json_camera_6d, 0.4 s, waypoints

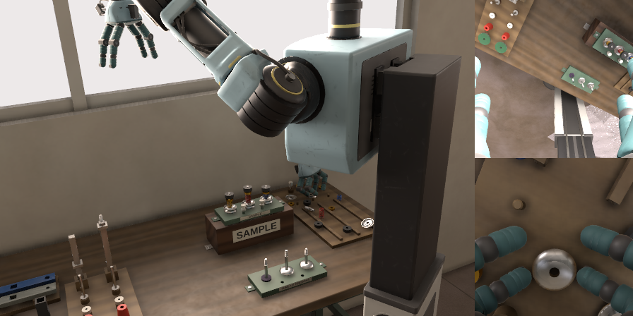R 288 136 1645, 31 94 14, -64 31 -71, 35, tips 19 -26 110, 19 26 110, -19 26 110, -19 -26 110. L -264 -246 1102, 5 93 37, 59 -33 73, 112, tips 19 66 131, 19 -66 131, -19 -66 131, -19 66 131. Base. Camera 777, -5 -93 -37
{"right": {"position": [0.288, 0.136, 1.645], "rotation": [0.706, -0.134, -0.695, -0.636, 0.312, -0.706], "gripper": 0.035, "thumb": [0.019, -0.026, 0.110], "index": [0.019, 0.026, 0.110], "middle": [-0.019, 0.026, 0.110], "ring": [-0.019, -0.026, 0.110]}, "left": {"position": [-0.264, -0.246, 1.102], "rotation": [-0.802, -0.182, 0.569, 0.595, -0.329, 0.734], "gripper": 0.112, "thumb": [0.019, 0.066, 0.131], "index": [0.019, -0.066, 0.131], "middle": [-0.019, -0.066, 0.131], "ring": [-0.019, 0.066, 0.131]}, "base": [0.000, 0.000, 0.000]}

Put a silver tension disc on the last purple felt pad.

{"right": {"position": [0.290, 0.142, 1.648], "rotation": [0.719, -0.131, -0.683, -0.621, 0.321, -0.715], "gripper": 0.014, "thumb": [0.019, -0.015, 0.109], "index": [0.019, 0.015, 0.109], "middle": [-0.019, 0.015, 0.109], "ring": [-0.019, -0.015, 0.109]}, "left": {"position": [-0.264, -0.246, 1.102], "rotation": [-0.802, -0.183, 0.569, 0.595, -0.331, 0.733], "gripper": 0.112, "thumb": [0.019, 0.066, 0.131], "index": [0.019, -0.066, 0.131], "middle": [-0.019, -0.066, 0.131], "ring": [-0.019, 0.066, 0.131]}, "base": [0.000, 0.000, 0.000]}
